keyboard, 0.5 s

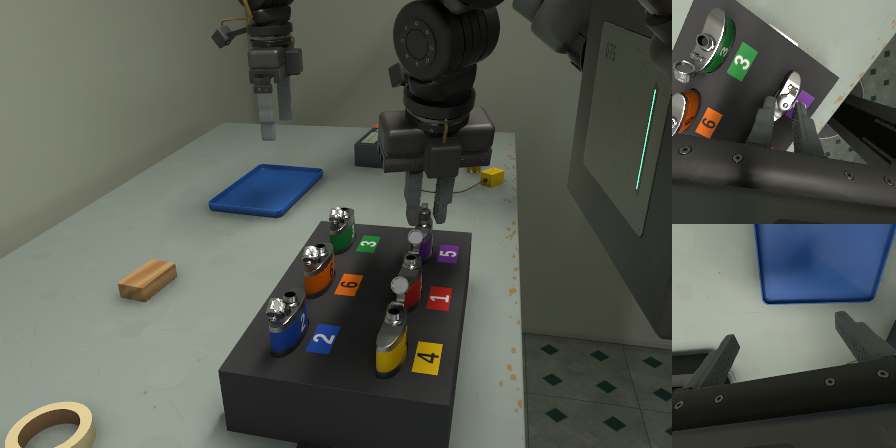R -104 242 926, 0 100 0, 13 0 99, 110. L 93 270 611, -2 97 26, 100 0 10, 20. Camera 396, -2 42 91, 100 4 0

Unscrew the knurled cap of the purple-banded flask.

L> a7 f1 w3 e51 x5
